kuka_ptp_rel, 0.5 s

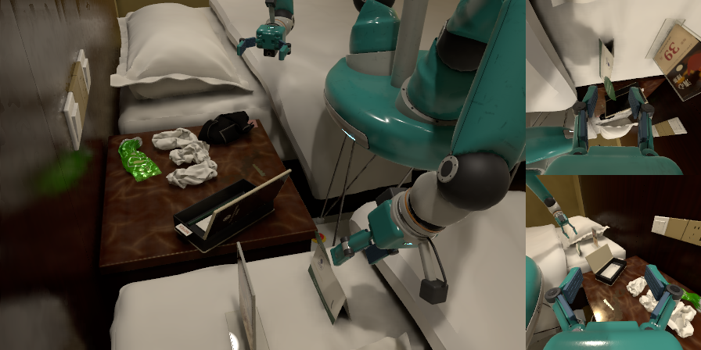R joints 42 37 142 79 69 -11, 374 -152 235, 49 87 -7, 87 -49 2, 96. L joints 55 30 101 24 49 17, 375 468 133, 28 -45 -85, 96 9 27, 52. Torso joints 399. Camera 629 910 608, -20 -80 -56, -97 24 0

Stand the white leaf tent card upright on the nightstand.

L: PTP_REL {A1 -2.35, A2 0.82, A3 -0.04, A4 -5.25, A5 -2.07, A6 2.66}
